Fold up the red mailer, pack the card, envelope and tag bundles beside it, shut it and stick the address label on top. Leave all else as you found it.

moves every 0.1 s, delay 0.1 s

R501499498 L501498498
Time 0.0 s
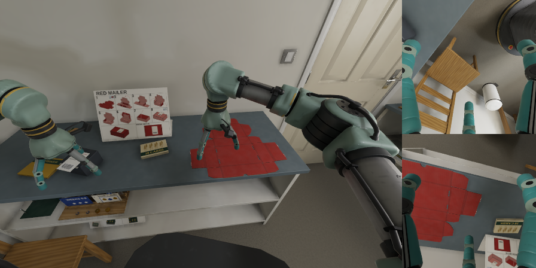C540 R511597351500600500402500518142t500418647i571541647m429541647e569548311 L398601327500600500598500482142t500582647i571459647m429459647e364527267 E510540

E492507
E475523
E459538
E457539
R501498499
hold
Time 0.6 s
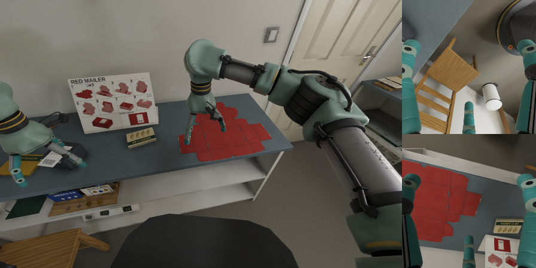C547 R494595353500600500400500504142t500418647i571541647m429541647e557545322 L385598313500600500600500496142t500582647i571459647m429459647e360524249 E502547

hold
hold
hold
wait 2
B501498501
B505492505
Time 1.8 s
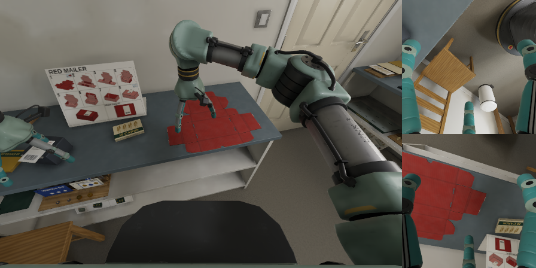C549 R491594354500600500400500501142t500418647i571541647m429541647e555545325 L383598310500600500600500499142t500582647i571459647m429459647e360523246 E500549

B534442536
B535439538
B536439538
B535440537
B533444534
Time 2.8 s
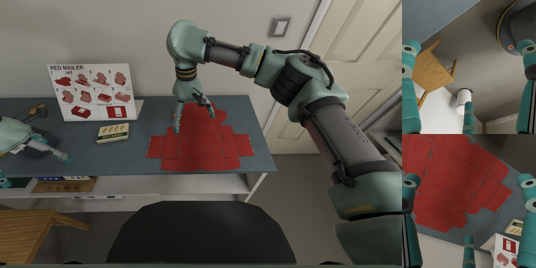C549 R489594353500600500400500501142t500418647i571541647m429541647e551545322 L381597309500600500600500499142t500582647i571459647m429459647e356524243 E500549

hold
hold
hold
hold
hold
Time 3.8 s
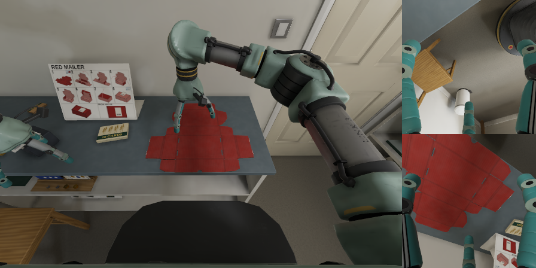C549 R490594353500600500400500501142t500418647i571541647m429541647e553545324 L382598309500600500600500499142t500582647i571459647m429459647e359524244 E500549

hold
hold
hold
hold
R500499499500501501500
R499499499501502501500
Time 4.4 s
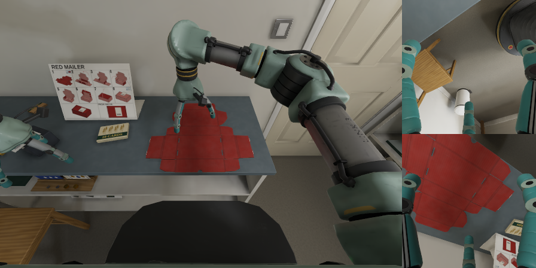C549 R490594353500600500400500501142t500418647i571541647m429541647e553545324 L382598310500600500600500499142t500582647i571459647m429459647e359524244 E500549

R499499501502504502500
R498498502502505503500
R498498503503507505500
R496498504503509507500e505500500
R495498506504511508500e506499500
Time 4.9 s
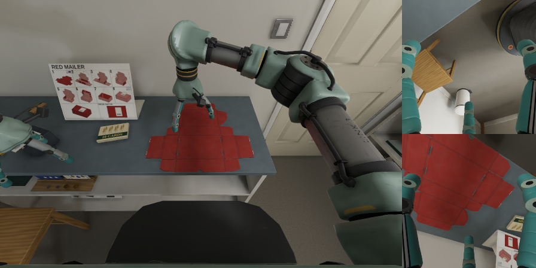C549 R489594354497600502400496507142t500418647i571541647m429541647e555545324 L382598310500600500600500499142t500582647i571459647m429459647e359524244 E500549

R493497508504512509500e508500499
R492496509505513511500e508502500
R491495511506514512500e509504500
R490494512507515514500e511504500
R489492514507516516500e514503499
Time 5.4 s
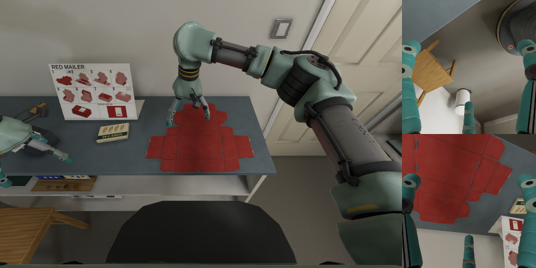C549 R485593359485598510404483523142t500418647i571541647m429541647e559545324 L382598310500600500600500499142t500582647i571459647m429459647e359523244 E500549

R488490515507516518500e514502499
R487487516507516520500e515503499
R486483518508516522500e515504499
R485479518508516524500e518503498
R485475518508515526500e518503498
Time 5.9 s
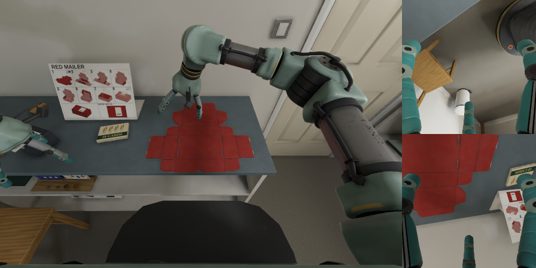C549 R479589366465590525419457540142t500418647i571541647m429541647e565546323 L382598310500600500600500499142t500582647i571459647m429459647e359524244 E500549

R485471516508514528500e518504498
R485466515508512530500e520504497
R486461512508510532500e520505497
R487456509507507533500e521503496
R489452505508505534500e523505495
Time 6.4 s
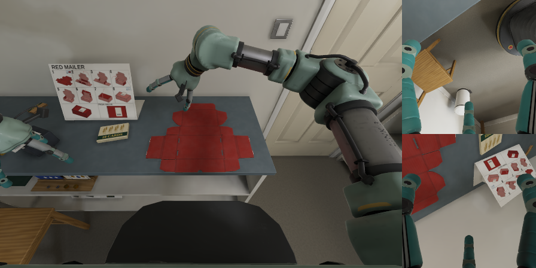C549 R472576373440568542449427546142t500418647i571541647m429541647e573546322 L382598310500600500600500499142t500582647i571459647m429459647e359524244 E500549

R493449502509502534500e525505494
R501450501511500532500e527507493
R510456503515498528500e528506492
R520467506519498521500e529508491
R529479510522498513500e529508490
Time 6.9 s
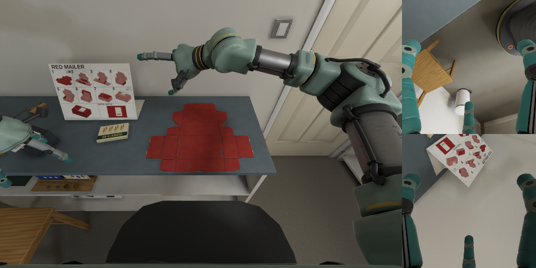C549 R470557375420532551485407535142t500418647i571541647m429541647e584547319 L382598310500600500600500499142t500582647i571459647m429459647e359523244 E500549

R534488511524498506500e529508489
R536494508525497502500e529508488
R534495502525495500500e527507488
R530491492525492500500e527505487
R525487481524488500500e526501486
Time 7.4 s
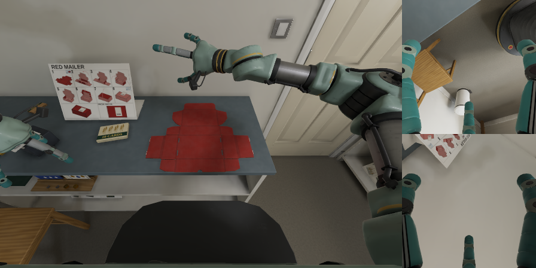C549 R481553379417511554492401506142t500418647i571541647m429541647e593550315 L382598310500600500600500499142t500582647i571459647m429459647e359524244 E500549

R521483470523484500500
R517482460521480499500
R516484452519477497500e523493485
R516489446517475494500e522493485
R518497443515475490500e522493484
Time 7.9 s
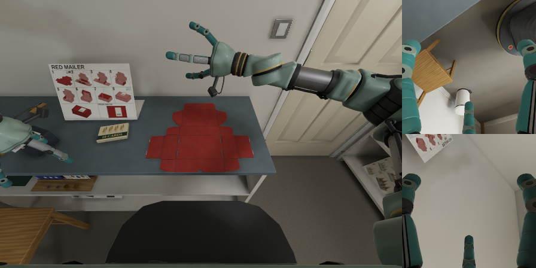C549 R489547368407497537493403475142t500418647i571541647m429541647e604549309 L382598310500600500600500499142t500582647i571459647m429459647e359524244 E500549

R520504442513475487500e521493484
R523511442511475483500e520494484
R527517445509476480500e519493484
R531522448508478477500e518492484
R535526454506481475500e517491484
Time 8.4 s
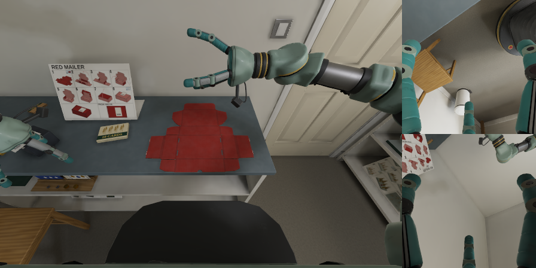C549 R496549345401510505489411456142t500418647i571541647m429541647e612546302 L382598310500600500600500499142t500582647i571459647m429459647e359524244 E500549

R539529459505484473500e516491484
R543531466503487471500e513492486
R547531472503491470500e512492486
R549531478502494470500e512493486
R551528484502498470500e512494486
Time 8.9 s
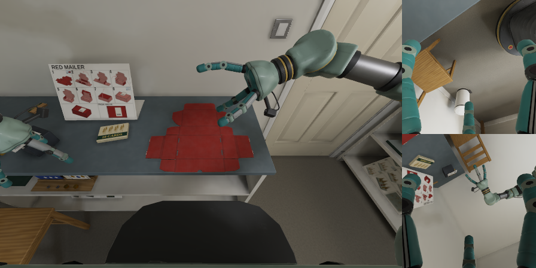C549 R512563328413548486467423446142t500418647i571541647m429541647e620543294 L382598310500600500600500499142t500582647i571459647m429459647e359524244 E500549

R551526488501501471500e510493487
R551523492501503472500e510493487
R551520494500505473500e509495488
R549516496500507474500e508495489
R547513498500509476500e507496490
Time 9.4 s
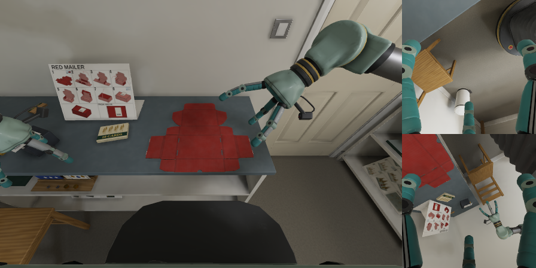C549 R531573324434574487442439446142t500418647i571541647m429541647e624541289 L382598310500600500600500499142t500582647i571459647m429459647e358524245 E500549

R544510499501510478500e507496490
R541507499501510480500e506496491
R538505499501510483500e505497492
R534504499501510485500e504497493
R530502499501510487500e504500494
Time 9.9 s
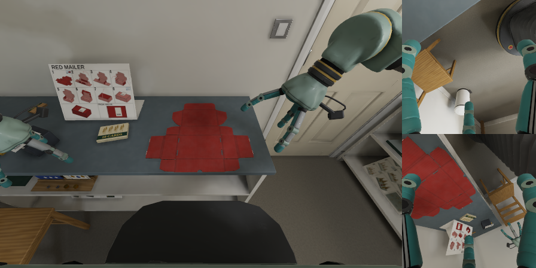C549 R550578324459591495419461455142t500418647i571541647m429541647e628540284 L382598310500600500600500499142t500582647i571459647m429459647e358523245 E500549

R526501499501509488500
R522500499501508490500
R518500499500506492500
R514499499500505494500
R509499499
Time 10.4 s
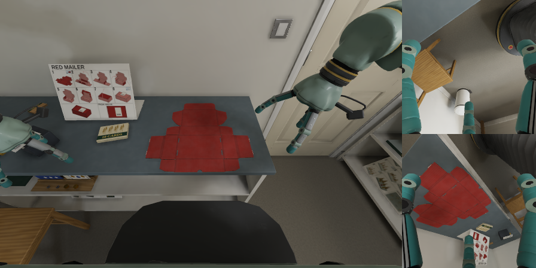C549 R559579324472596499410473465142t500418647i571541647m429541647e629539282 L382598310500600500600500499142t500582647i571459647m429459647e358524245 E500549

hold
R503499498
hold
hold
hold
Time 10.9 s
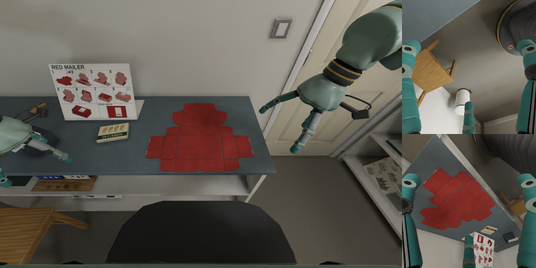C549 R561579324474597500409475467142t500418647i571541647m429541647e630538281 L382598310500600500600500499142t500582647i571459647m429459647e358524245 E500549

R500499499
hold
hold
R500498498
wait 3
R501499499
hold
L500499498501499500500
L499500498501497499500
L498501499502495499500
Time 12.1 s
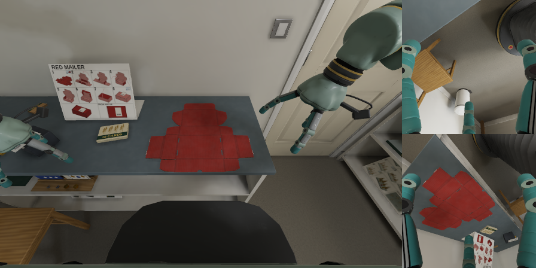C549 R561579324474597500409475466142t500418647i571541647m429541647e629538281 L382598310500600500600500500142t500582647i571459647m429459647e358524244 E500549

L498503499502493498500
L497504500503490498500
L498506500504488497500e494519494
L498508501504486497500e493524494
L499509502505485496500e492529492
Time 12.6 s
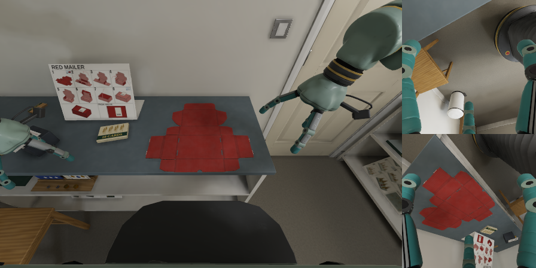C549 R561579324474597500409475466142t500418647i571541647m429541647e630538281 L381599310503600503600497509142t500582647i571459647m429459647e357527242 E500549

L501511504505483495500e493531495
L504512507506482494500e493534495
L507514510506481493500e494537499
Re499503503 L511514514506480492500e496540503
L516514518506480492500e496543507
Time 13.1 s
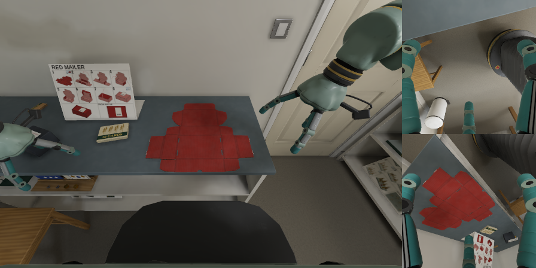C549 R561579324474597500409475466142t500418647i571541647m429541647e630538281 L382605314509599512593487533142t500582647i571459647m429459647e354542240 E500549

L521513522506480491500e498547511
L527512526507481490500e500548518
L533509531507481489500e503545525
L539506535507482489500e506543531
L545502539505482488500e509540539
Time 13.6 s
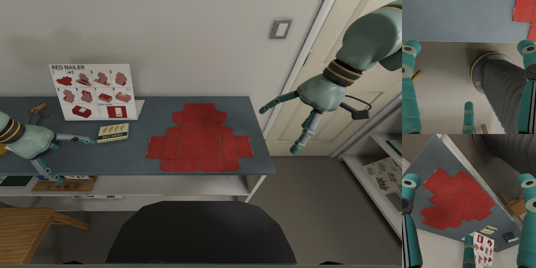C549 R561579324474597500409475466142t500418647i571541647m429541647e630539281 L390610322516596522581474553142t500582647i571459647m429459647e354556244 E500549

L551499540502480487500e513536547
L556498538496476484500e517530554
L559497534490471482500e520523557
L561497529484468481500e523515559
L561494525480467482500e525507559
